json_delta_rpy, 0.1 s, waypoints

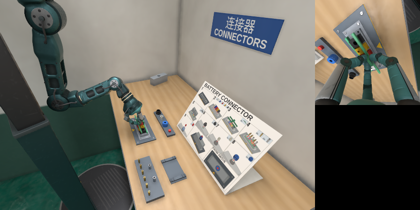R 297 -167 866, 20 -2 -98, -11 99 -4, 5, tips 0 -9 153, 12 7 152, -8 5 152. Base. Camera -83 -735 1432, 56 60 -56, 72 -69 -2

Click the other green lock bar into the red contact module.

{"arm": {"position": {"x": -1.1, "y": 0.5, "z": -4.1}, "rotation": {"roll": 0.5, "pitch": 0.7, "yaw": 0.0}, "grip": 0.00, "thumb": {"thumb_x": 0.0, "thumb_y": 0.1, "thumb_z": -1.6}, "index": {"index_x": -7.4, "index_y": -4.3, "index_z": 0.1}, "middle": {"middle_x": 2.0, "middle_y": -1.0, "middle_z": -1.0}}, "base": {"forward": -0.1, "left": 0.0, "turn_left": 0.0}}
